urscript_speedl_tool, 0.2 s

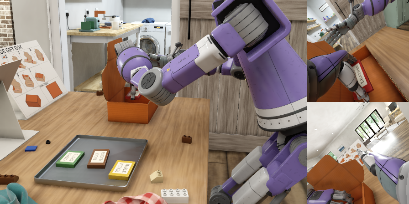R -49 296 1575, -54 20 -82, -84 -6 54, 29, tips 56 104 74, 27 143 96, 4 153 102, -18 145 97. L -70 381 1403, 0 100 1, -15 1 -99, 96, tips 15 14 122, 21 -108 123, 4 -108 124, -13 -107 121. Base. Camera 1248, 0 29 96, 100 -1 0

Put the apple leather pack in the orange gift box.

speedl(in_tool([0.000, 0.000, 0.000, 0.00, 0.00, 0.00]), a=5) # right
rq_move(177) # right
set_thumb([0.000, 0.000, 0.000]) # right
set_index([0.000, 0.000, 0.000]) # right
set_middle([0.000, 0.000, 0.000]) # right
set_ring([0.000, 0.000, 0.000]) # right
speedl(in_tool([0.000, 0.001, 0.156, 0.00, 0.02, -0.02]), a=5) # left
rq_move(11) # left
set_thumb([0.000, 0.000, 0.000]) # left
set_index([0.000, 0.000, 0.000]) # left
set_middle([0.000, 0.000, 0.000]) # left
set_ring([0.000, 0.000, 0.000]) # left
set_base([0.000, 0.000, 0.00])
